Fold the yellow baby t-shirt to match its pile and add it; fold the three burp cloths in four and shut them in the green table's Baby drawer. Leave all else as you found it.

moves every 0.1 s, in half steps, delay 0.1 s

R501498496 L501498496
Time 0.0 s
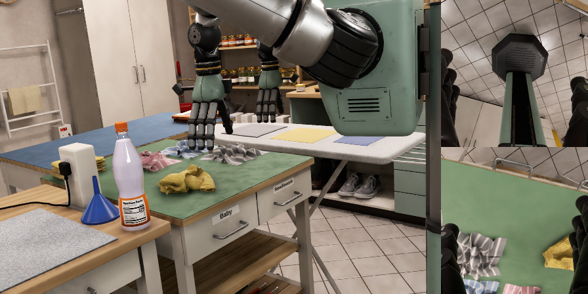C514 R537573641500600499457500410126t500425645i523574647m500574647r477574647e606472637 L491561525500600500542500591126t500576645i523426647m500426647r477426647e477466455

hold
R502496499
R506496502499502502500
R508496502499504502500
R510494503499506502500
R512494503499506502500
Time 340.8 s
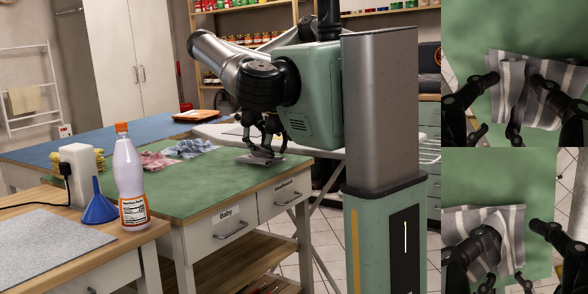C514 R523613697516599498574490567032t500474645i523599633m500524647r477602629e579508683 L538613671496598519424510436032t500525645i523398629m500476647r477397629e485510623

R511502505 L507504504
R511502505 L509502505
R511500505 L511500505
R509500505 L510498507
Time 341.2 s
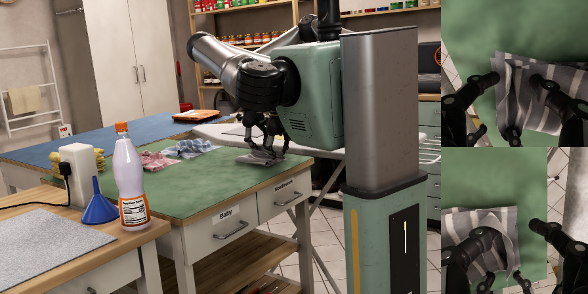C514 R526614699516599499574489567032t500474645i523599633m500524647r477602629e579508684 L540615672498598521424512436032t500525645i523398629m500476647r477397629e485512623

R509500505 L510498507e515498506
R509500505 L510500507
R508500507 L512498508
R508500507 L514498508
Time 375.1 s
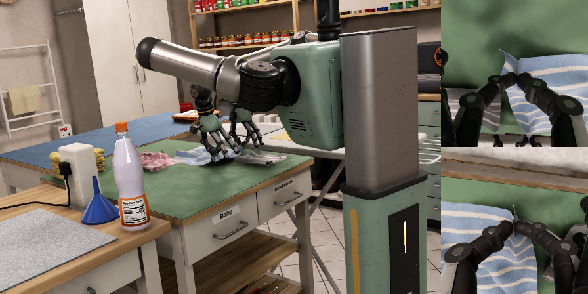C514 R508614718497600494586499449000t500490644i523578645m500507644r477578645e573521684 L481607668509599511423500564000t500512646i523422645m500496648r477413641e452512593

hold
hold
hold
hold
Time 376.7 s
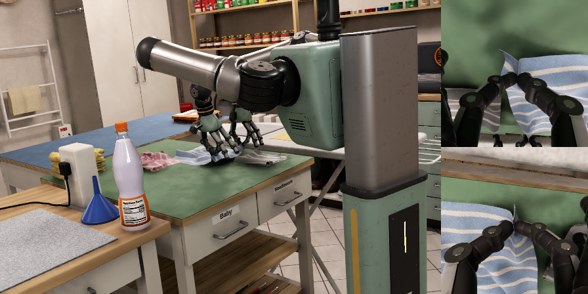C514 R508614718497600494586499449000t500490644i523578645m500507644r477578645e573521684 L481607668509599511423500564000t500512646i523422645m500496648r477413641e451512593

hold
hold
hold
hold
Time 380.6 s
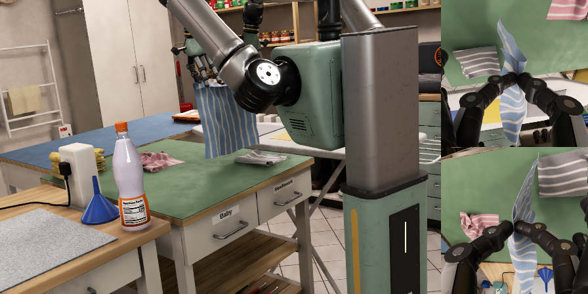C514 R518542707477597502564517425000t500490644i523578645m500507644r477578645e604477674 L475538668500598518438486577000t500512646i523422645m500496648r477413641e473472579

R544478450499508498500e547476482 L528480467501506498500
R552482444499508498500e552480486 L537482459500506500500
R555484439499510498500 L542484454500508500500
R558486438499508498500m500488495e558486486 L545486453501508498500
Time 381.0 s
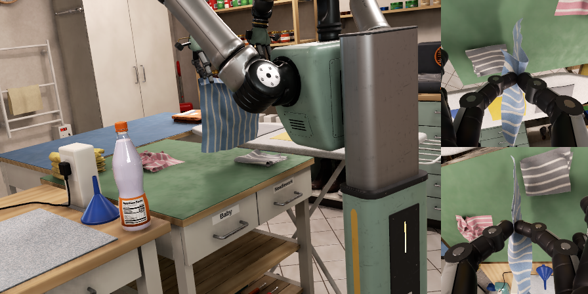C514 R529537695479598504558515420000t500490644i523578645m500507644r477578645e618472671 L483534659502598519442486581000t500512646i523422645m500496648r477413641e472469570

R555492439499506498500e558484479 L542490454501506498500
R550494442499506498500t500508497e551490483 L538494457501506498500
R539496453499506498500 L531496465
R528498467 L522498475
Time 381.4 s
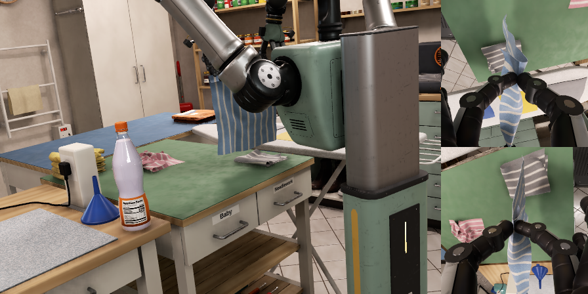C514 R540536683480598504554515417000t500490644i523578645m500507645r477578645e630470667 L491533650504598520446486583000t500512646i523422645m500496648r477413641e470469563

R516500482498502499500 L512500487498502499500
hold
Rt500509496
hold
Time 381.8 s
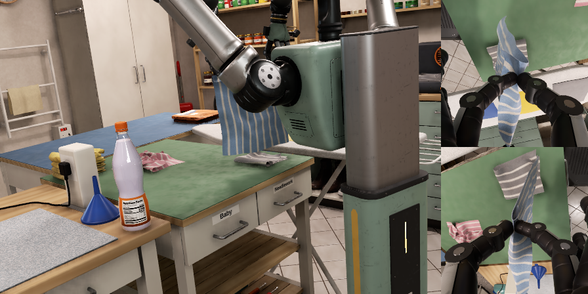C514 R542536681480598504554514417000t500490644i523578645m500507645r477578645e632471667 L493533649504598519446486583000t500512646i523422645m500496648r477413641e469469562

hold
hold
hold
R499498498
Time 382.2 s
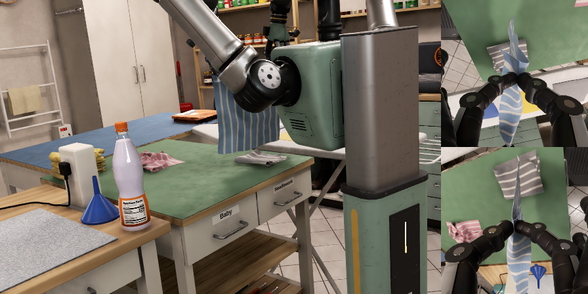C514 R542536681481598504554514417000t500490644i523578645m500507645r477578645e632470667 L493533649504598519446486583000t500512646i523422645m500496648r477413641e469469562

hold
hold
hold
L502498499502500501500
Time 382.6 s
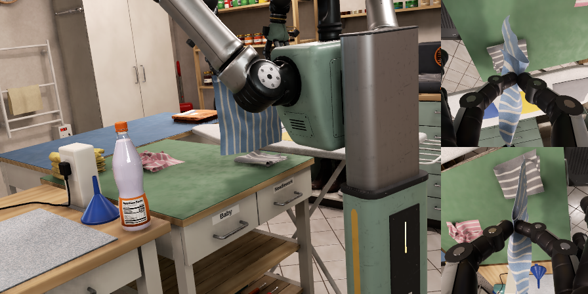C514 R542536681481598504554514417000t500490644i523578645m500507645r477578645e632470667 L493533649504598519446487583000t500512646i523422645m500496648r477413641e469469562

hold
B500503508
B498508523
B497514540
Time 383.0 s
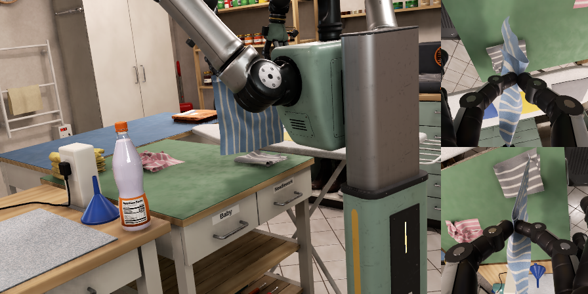C514 R538536679480598503556514418000t500490644i523578645m500507645r477578645e628470668 L490533646503598519444486582000t500512646i523422645m500496648r477413641e468469557

L493500490 B496518553
R495496490502500499500 B495520560
B495520559
B496518551
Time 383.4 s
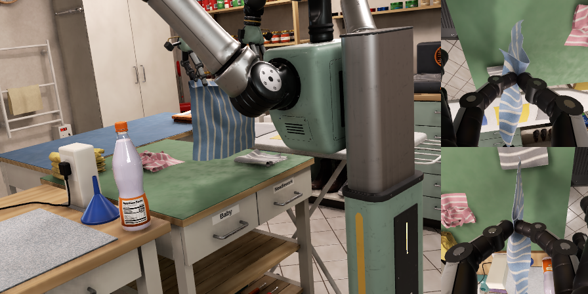C514 R512536662481598500569514429000t500490644i523578645m500507645r477578645e604470668 L470533621500598520431486571000t500512646i523422645m500496648r477413641e466469532

B497513539
B498506520
Rm500487494 Lm500519490
hold
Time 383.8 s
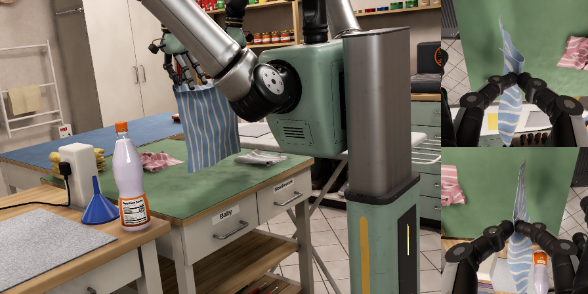C514 R503536654481598499574514435000t500491644i523578645m500507645r477578645e594470666 L464533610499598520426486565000t500512646i523422645m500497648r477413641e466469521

hold
hold
hold
R500498494 L500498494
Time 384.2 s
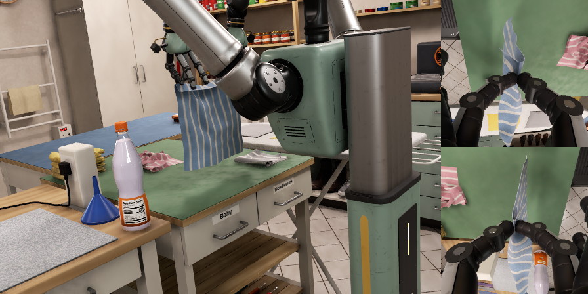C514 R504536655480598499574514435000t500491644i523578645m500507645r477578645e594470667 L465533611499598520426486565000t500512646i523422645m500497648r477413641e466469521

hold
hold
hold
hold
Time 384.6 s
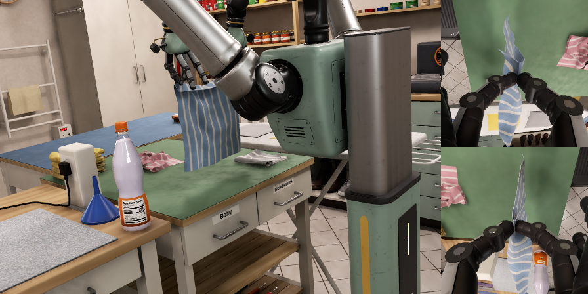C514 R504536655480598499574514435000t500491644i523578645m500507645r477578645e594470667 L465533611499598520426486565000t500512646i523422645m500497648r477413641e466469521

hold
hold
hold
hold
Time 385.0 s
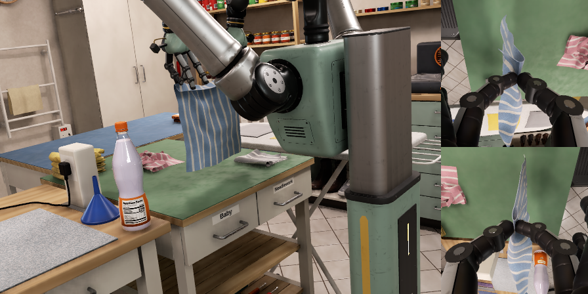C514 R504536655480598499574514435000t500491644i523578645m500507645r477578645e594470667 L465533611499598520426486566000t500512646i523422645m500497648r477413641e466469521

hold
hold
hold
hold
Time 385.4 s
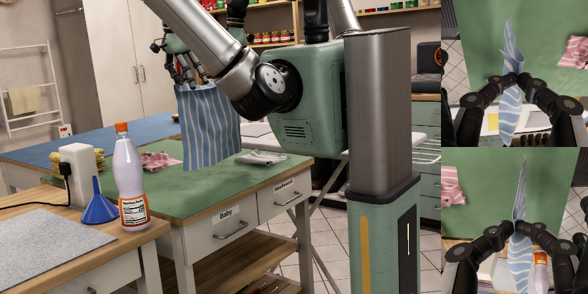C514 R504536655480598499574514435000t500491644i523578645m500507645r477578645e594470667 L465533611499598520426486566000t500512646i523422645m500497648r477413641e466469521

hold
hold
hold
hold
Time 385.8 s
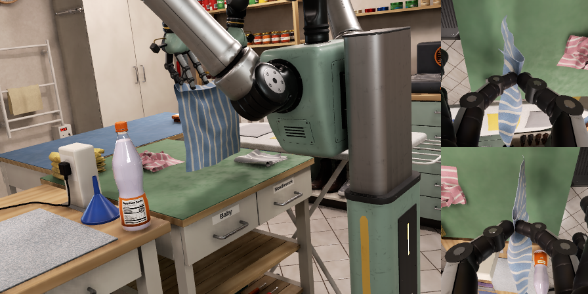C514 R504536655480598499574514435000t500491644i523578645m500507645r477578645e594470667 L465533611499598520426486566000t500512646i523422645m500497648r477413641e466469521

hold
hold
hold
hold
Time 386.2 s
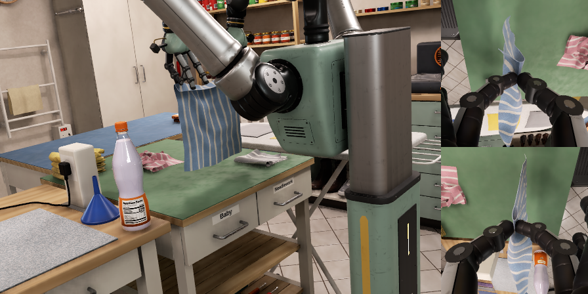C514 R504536655480598499574514435000t500491644i523578645m500507645r477578645e594470667 L465533611499598520426486566000t500512646i523422645m500497648r477413641e466469521

hold
hold
hold
hold
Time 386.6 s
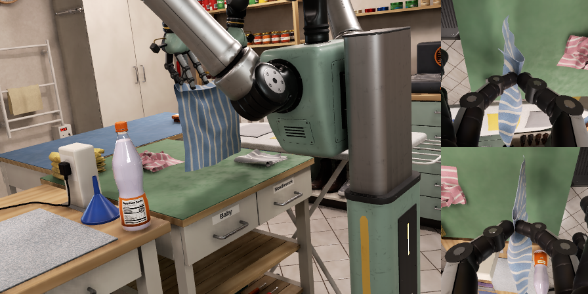C514 R504536655480598499574514435000t500491644i523578645m500507645r477578645e594470667 L465533611499598520426486566000t500512646i523422645m500497648r477413641e466469521

hold
hold
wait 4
R511500491 L511500491498500499500
R523500484499500498500 L522500481
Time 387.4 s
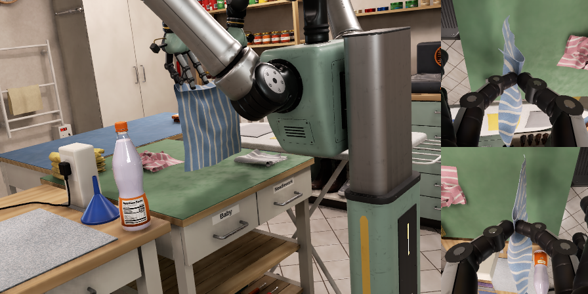C514 R504536655480598499574514435000t500491644i523578645m500507645r477578645e594470667 L465533611499598520426486566000t500512646i523422645m500497648r477413641e466469521

R534500476497500495500 L531500472496500499500
R540502470497500495500 L537500467495500496500
R543504467497500495500 L541504466495500496500
R542506469498502493500 L541506466495500496500
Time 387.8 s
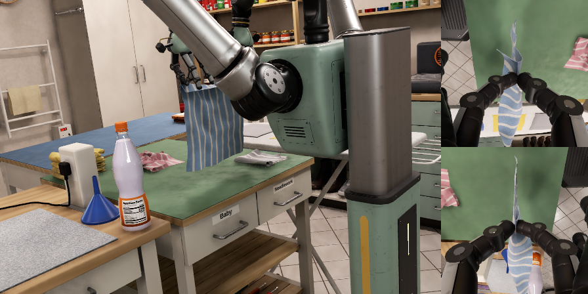C514 R510536650483598497575511434000t500491644i523578645m500507645r477578645e598471667 L471533606500599517426489566000t500512646i523422645m500497648r477413641e466469518

R542508470498502493500 L539506466495500496500
R541506468497500495500e519500499 L537508467495500496500
R539508466497500495500 L539508467495500496500
R539508466498500493500 L539508466493500496500e504500487
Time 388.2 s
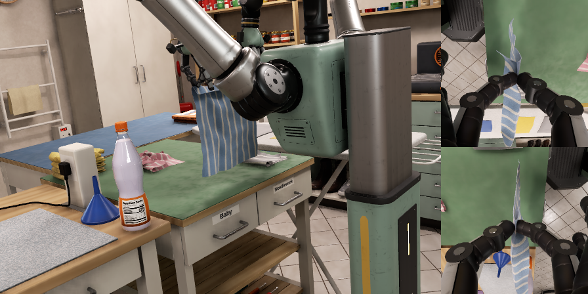C514 R520538643487599496574507434000t500491644i523578645m500507645r477578645e604472668 L480536598503599513425493566000t500512646i523422645m500497648r477413641e465470513

R541510466496500493500 L540508464493500496500
R542510464495500494500 L540508462495500496500
R543510460495500494500 L543510460495500496500
R543512458496500493500 L545514459493500496500
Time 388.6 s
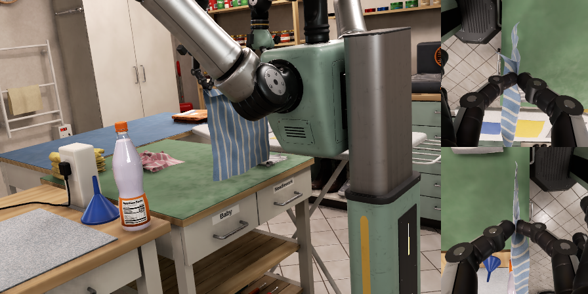C514 R529541635492599493575502433000t500491644i523578645m500507645r477578645e607473669 L489538590505599509425498566000t500512646i523422645m500497648r477413641e465471509

R542516462496500493500 L542516462493500496500
R537518467495500494500e513506506 L537518467495502494500
R526522476495500494500e505506506 L526520476495502494500
R515526485497500495500 L515526485495500494500
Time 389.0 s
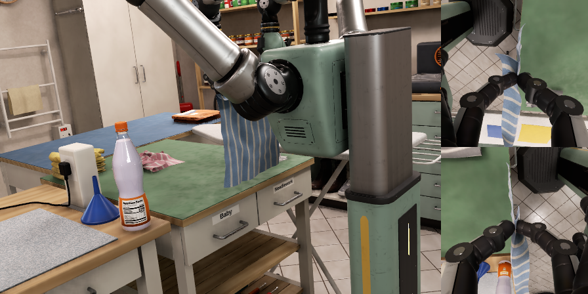C514 R538544628496600491574497433000t500491644i523578645m500507645r477578645e610475671 L498542583508600505426503567000t500512646i523422645m500497648r477413641e463473507

R506532493497500495500 L509534492e488510505
R503536497 L503538497499500498500e488510507
R503534497498498499500 L503532497499500498500
R503526497 L503524497
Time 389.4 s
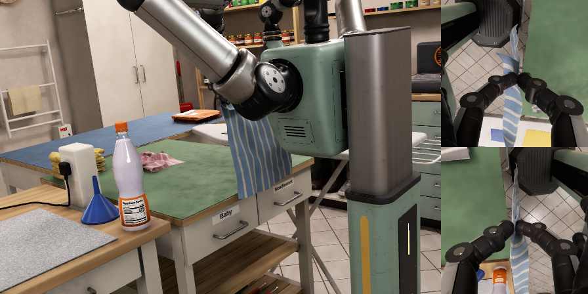C514 R539551626499599489574494433000t500491644i523578645m500507645r477578645e608477673 L499548582510599502425506566000t500512646i523422645m500497648r477413641e460475508

R503514497 L503512497
R502502499
hold
hold
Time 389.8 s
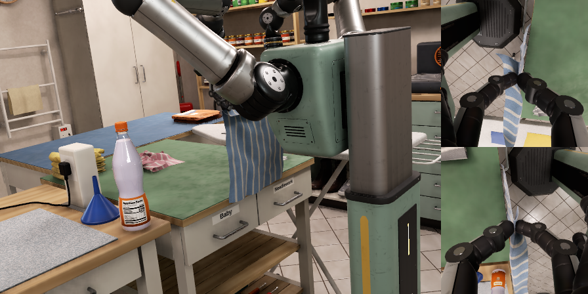C514 R539555626499599489575493434000t500491644i523578645m500507645r477578645e607478675 L499552581511599502426507566000t500512646i523422645m500497648r477413641e459477509

hold
hold
hold
R500500500
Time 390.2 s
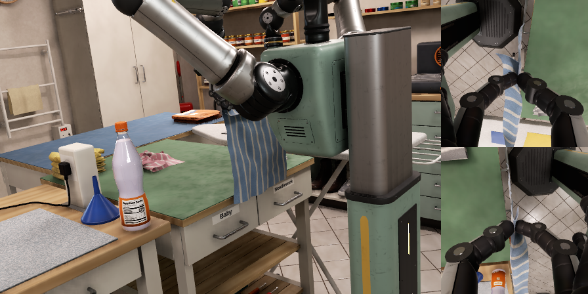C514 R539555626499599489575493434000t500491644i523578645m500507645r477578645e607478675 L499552581511599502426507566000t500512646i523422645m500497648r477413641e459477509

hold
hold
hold
hold
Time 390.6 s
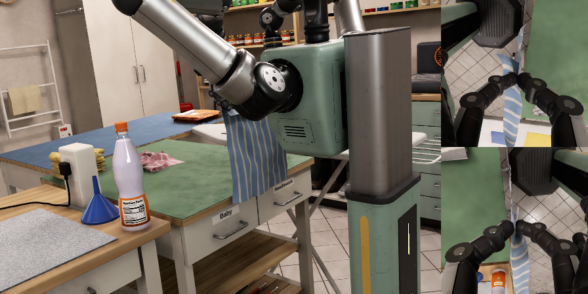C514 R539555627499599489575493434000t500491644i523578645m500507645r477578645e607478675 L499552581511599502426507566000t500512646i523422645m500497648r477413641e459477509

R494500507 L491502508501500502500
R483502514501502502500 L482504518
R472506523503502505500 L472506525503500503500
R466508530505500506500 L464508529505500506500
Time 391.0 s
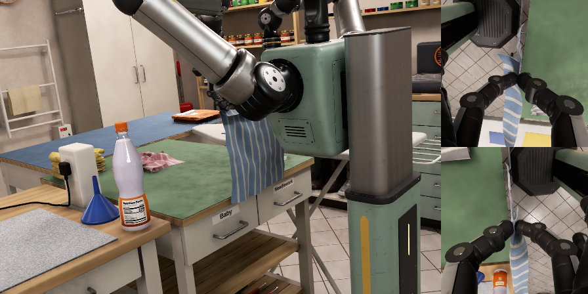C514 R537555628498599489574494433000t500491644i523578645m500507645r477578645e606478675 L497552583510599503426506566000t500512646i523422645m500497648r477413641e459476510

R464508531507500506500 L464510531507500506500
R464508531506500508500e484498499 L464510531507500504500e498502514
R466510530504500507500e485500500 L464510529507500504500
R466512530504500507500e482504503 L466512530507500506500
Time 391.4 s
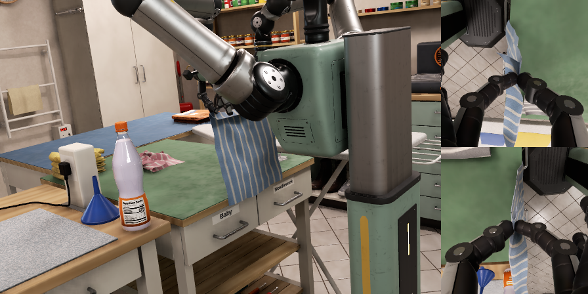C514 R528558636493600493575500433000t500491644i523578645m500507645r477578645e601479675 L488555591507600507425500567000t500512646i523422645m500497648r477413641e458477514

R466514532504500507500e480506505 L466514532507500506500
R466514532 L466516532505498504500
R466516530503500505500 L466518530505500504500
R466520530504500507500 L466520530505500504500
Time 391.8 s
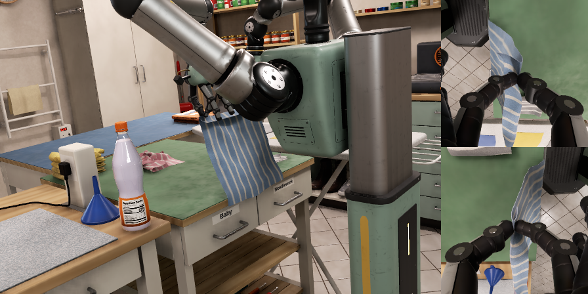C514 R520561643490599495575504433000t500491644i523578645m500507645r477578645e596480677 L480558599504599511425496566000t500512646i523422645m500497648r477413641e456478519

R469520528 L468520530507500504500
R469522528503500505500 L469522528507500504500
R466524530502500507500 L469524528505500504500
R466524530502500507500 L467524528505500504500e492510521
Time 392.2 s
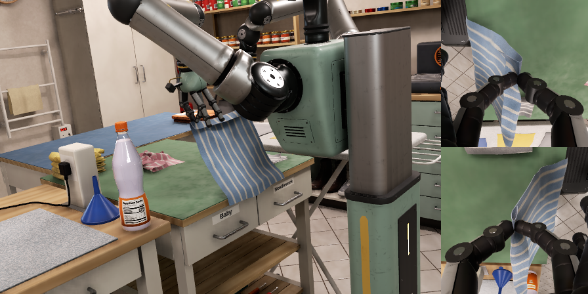C514 R512566650486599497575509434000t500491644i523578645m500507645r477578645e592483679 L472563605501599515426491566000t500512646i523422645m500497648r477413641e453481523

R468524530505500506500 L468524530505500504500e493510519
R469524528505500506500 L469524528505500504500e490514520
R469524528503500505500 L469524528506500502500e489516522
R469524528503500505500 L467524528505500504500
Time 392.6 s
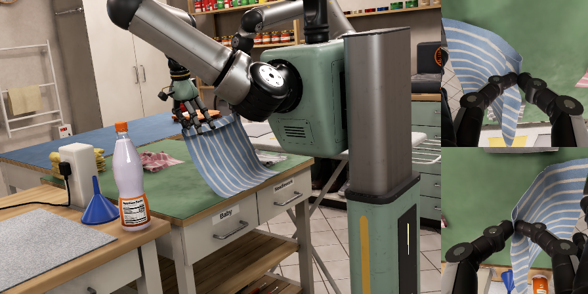C514 R504572657482598499574513434000t500491644i523578645m500507645r477578645e587486681 L464569612499598518426487566000t500512646i523422645m500497648r477413641e451484527

R469524528503500505500e476510503 L467526528
R469524528 L469526528503500503500
R469524528503500503500 L469526528503500503500
R469526528503500503500 L469526528503500503500
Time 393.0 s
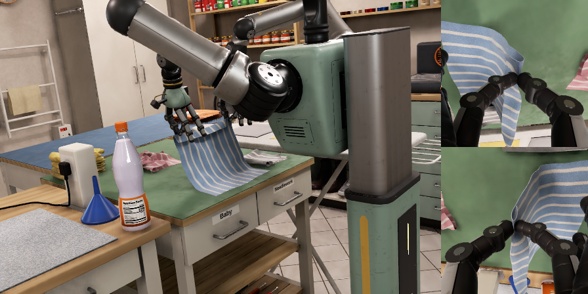C514 R497578664480598500574515434000t500491644i523578645m500507645r477578645e582489682 L457575619497598520426485566000t500512646i523422645m500497648r477413641e449487533

R467524528503500505500 L469526528503500503500
R469522528 L469526528503500503500
R469520528503502503500 L469522528503500503500
R467518528 L469520528503500503500
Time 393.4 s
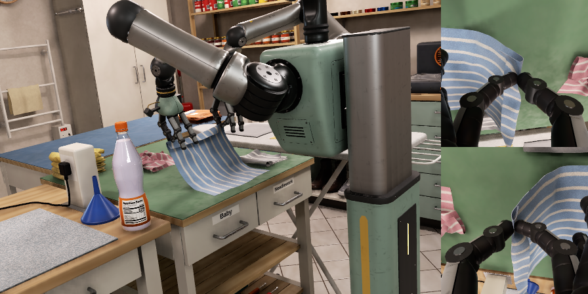C514 R489583671478597501573518435000t500491644i523578645m500507645r477578645e576492683 L449581626496598522427482565000t500512646i523422645m500497648r477413641e448491538

R464516529501500502500 L469518527e500512529
R466516532501500502500 L471516527e502510530
R469512528 L474512526501500502500
R472510525501500502500 L477512522
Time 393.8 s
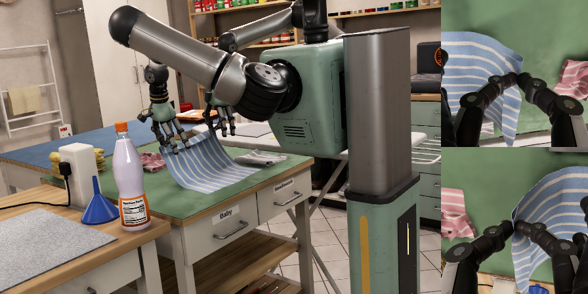C514 R481588678476597502573519434000t500491644i523578645m500507645r477578645e570495682 L442585632495597523427481565000t500512646i523422645m500497648r477413641e448494544

R478506519e475506493 L483508516
R485504515 L488504511502500501500
R494500507502500501500 L494500505
hold
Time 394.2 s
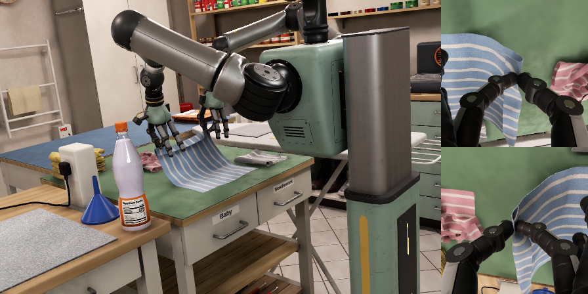C514 R477589682476597503573520435000t500491644i523578645m500507645r477578645e567496681 L438587636494597523427480565000t500512646i523422645m500497648r477413641e448495546

hold
hold
R501498498 L501498498
hold
L499498498
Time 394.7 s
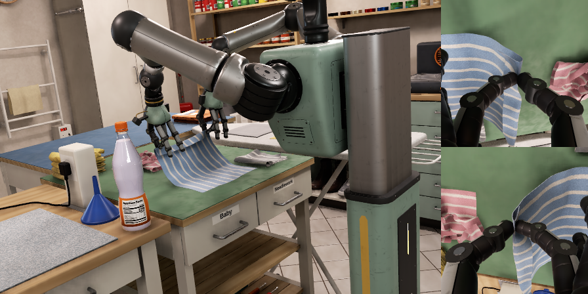C514 R477589682476597503573520435000t500491644i523578645m500507645r477578645e567496681 L438587636494597524427480565000t500512646i523422645m500497648r477413641e448495546

R501496498
hold
hold
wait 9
R509502490498500499500 L511500491
